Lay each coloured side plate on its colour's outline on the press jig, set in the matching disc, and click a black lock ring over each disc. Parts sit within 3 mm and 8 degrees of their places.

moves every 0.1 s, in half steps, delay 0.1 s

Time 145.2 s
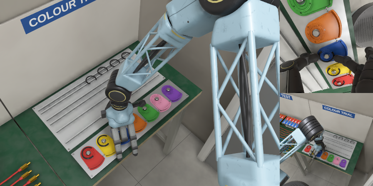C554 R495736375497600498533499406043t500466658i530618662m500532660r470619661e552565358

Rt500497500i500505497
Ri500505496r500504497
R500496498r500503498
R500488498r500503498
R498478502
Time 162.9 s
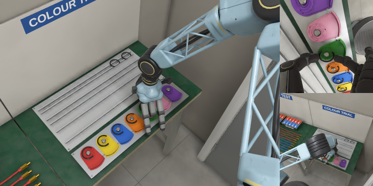C554 R522733400497600498534499406041t500467658i530618662m500532660r470619662e580572359

R500504500
R500508500
R500512500
R498514500
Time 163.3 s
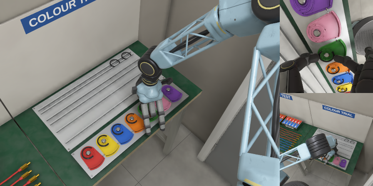C554 R522734400497600498534499406041t500467658i530618662m500532660r470619662e580572359

R498516500
R498518500
R500520500
R500526498
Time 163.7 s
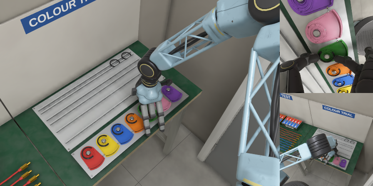C554 R522736400497600498534499406042t500467657i530618662m500532658r470619662e579574361

R500530498
R500534498
R500534498
R500536498
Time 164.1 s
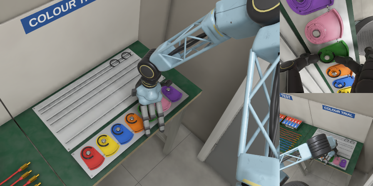C554 R522737400497600498534499406043t500467655i530618662m500533655r470619662e579575361

hold
hold
R500524498
R500512498
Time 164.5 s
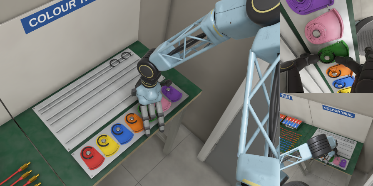C554 R522738400497600497534499406043t500468654i530618662m500534655r470619662e579575361

R500500498
R500492498
R500490498
R500490500
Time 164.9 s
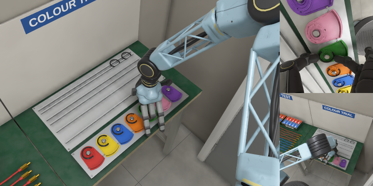C554 R522736400497600498534499406042t500467657i530618662m500532659r470619662e579574361

R498492500
hold
hold
R500500500
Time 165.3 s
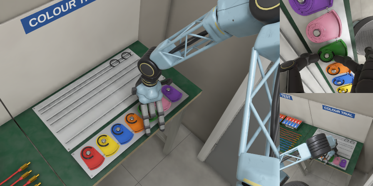C554 R522735400497600498534499406041t500467658i530618662m500532660r470619662e579573360

hold
R500502500
R500506500
R500506500t500501500m500499500r500501499e504508504
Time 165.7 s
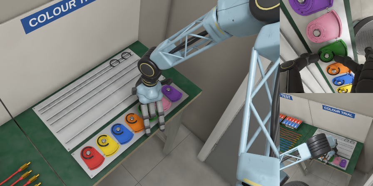C554 R522735400497600498534499406041t500467658i530618662m500532660r470619662e579573360

Rt500501500m500499500r500501500e506506503
Rt500499500m500501500
hold
Rt500498500m500502500r500501500
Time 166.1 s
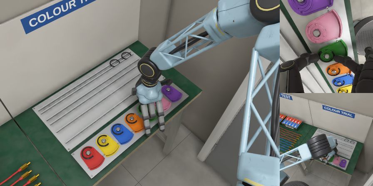C554 R522736400497600498534499406042t500467658i530618662m500532660r470619662e580574360

Rt500496500i500502499m500503501r500502499
Ri500504497m500502500r500503498
Ri500505496r500503497
Rr500503497
Ri500503498r500504497
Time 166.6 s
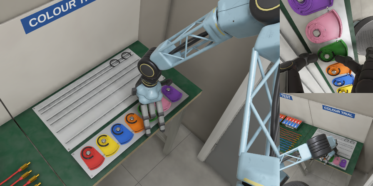C554 R522736400497600498534499406047t500464658i530621660m500535660r470621660e580574360

R500496500
R500488500i500501499
R498478502
R495468506500504500500
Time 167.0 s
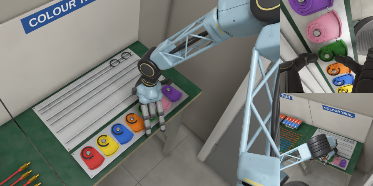C554 R522735400497600498534499406048t500463658i530624657m500535660r470624657e580573360

R488468521500512500500
R478480542500520500500
R466494561500528500500
R459500574500536500500
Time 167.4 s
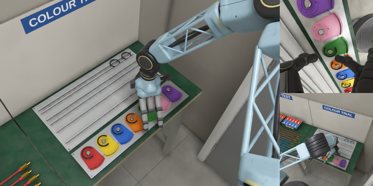C554 R520729404497600498526499404048t500463658i530625657m500535660r470625657e579571359

R454500582500540502500
R454500582500542502500
R454500584500540500500
R454500584502540500500
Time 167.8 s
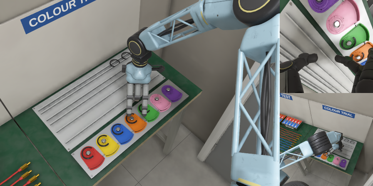C554 R511729420496600498500498400048t500463658i530625657m500535660r470625657e572578364

R454500584502540500500
R456500584502542500500
R454500582502540502500
R454500582502540502500e452554520
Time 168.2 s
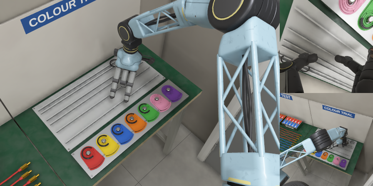C554 R502729437495600499471498404048t500463658i530625657m500535660r470625657e562587368

R456502582502540500500e448560519
R456506582502540500500
R459514574502536500500
R468522559502530500500
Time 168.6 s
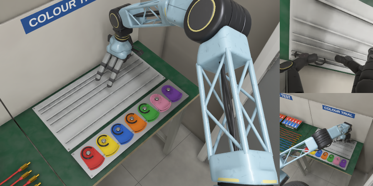C554 R493730454495600501445498416048t500463658i530625657m500535660r470625657e551599372

R478524542502520500500
R488518521502510500500
R497510508
hold
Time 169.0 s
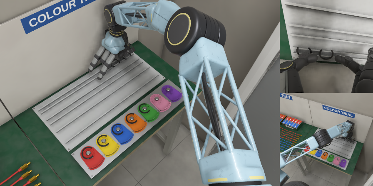C554 R487734463495600501433498426048t500463658i530625657m500535660r470625657e543610374

hold
hold
R498504498500504500500
R498508498500506500500
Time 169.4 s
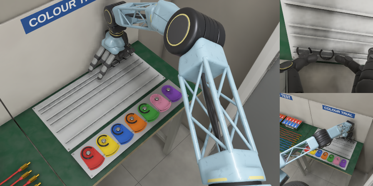C554 R488734463495600502433498426048t500463658i530625657m500535660r470625657e543610374

R498512498
R500512500502502500500t500501500m500498500
R500510500502502500500t500505500m500495500
R500506500500502500500
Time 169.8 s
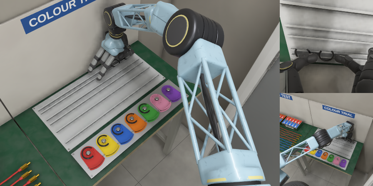C554 R487736463495600502431498428048t500463658i530625657m500534660r470625657e542611374

R500504498m500495500
Rt500504500m500495500
Rt500502499i500499501m500497499r500498501
Rt500504499i500493506m500496499r500493506
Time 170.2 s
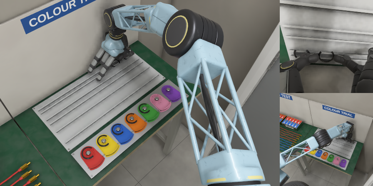C554 R487737463495600502430498429041t500466658i530625657m500531660r470625657e542612374

Rm500496498r500493506
R500496500t500503499i500492506m500497499r500494505
R500488500i500492506r500492506
R500474498500498500500t500502499
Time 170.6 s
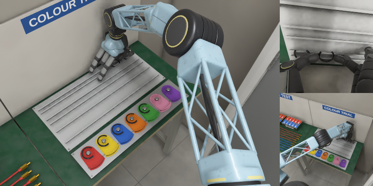C554 R487737463495600502430498429041t500467658i530616663m500531660r470617663e542611374

R505458494500496500500i500498502m500498499r500497502
R515458485500490500500i500501499r500501500
R529472473500482500500i500502498r500503498
R540492458500474500500i500503498
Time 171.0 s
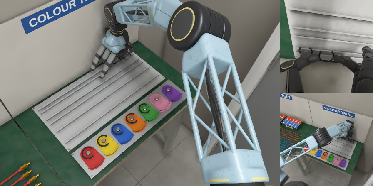C554 R489730461495600502434498425041t500467658i530613666m500531660r470615665e544605373

R551498449500468500500i500503498r500503498
R556498443500464500500i500502498r500502498
R558498441500462498500i500501499r500502499
R556500441498462498500i500502499m500498499r500501499
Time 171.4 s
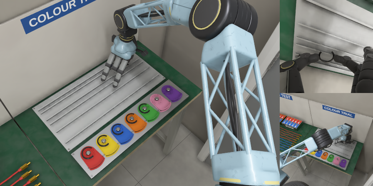C554 R500729451495600502452499412041t500467658i530616664m500531660r470617664e555595371

R556500441498462500500
R556500441498464500500e566472486
R558500443498464500500i500502498
R556500441498464498500
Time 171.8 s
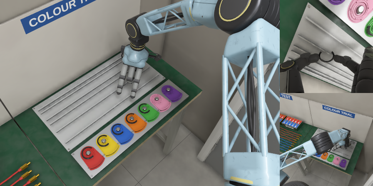C554 R511729439495600501477500403041t500467658i530619662m500531660r470618663e567587368

R556500441500464498500
R556498441500462500500
R558500441498462500500
R556502443498464500500
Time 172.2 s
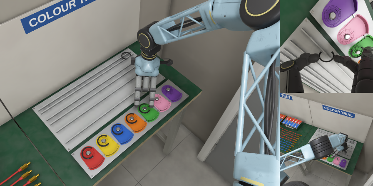C554 R522729427496600500504500400041t500467658i530617664m500531660r470618663e578580364

R554504443498464498500
R549508448498468498500
R542514458498474500500
R527520470498482500500
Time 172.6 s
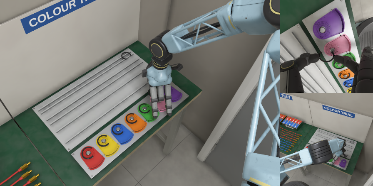C554 R533730416497600498528499404041t500467658i530617664m500531660r470618663e588576360

R513516485500490500500
R505508494
hold
hold
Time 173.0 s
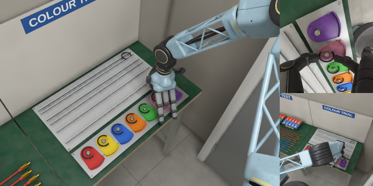C554 R536733413497600498534500406041t500467658i530617664m500531660r470618663e591577359

hold
hold
R498504500
R498508500
R498512500
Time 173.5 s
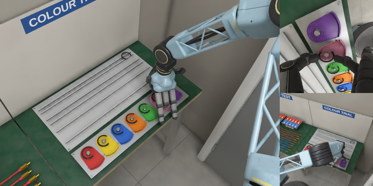C554 R535733413497600498533499406041t500467658i530617664m500531660r470618663e591577359

R498514500
R498516500
R500518502
R500520502
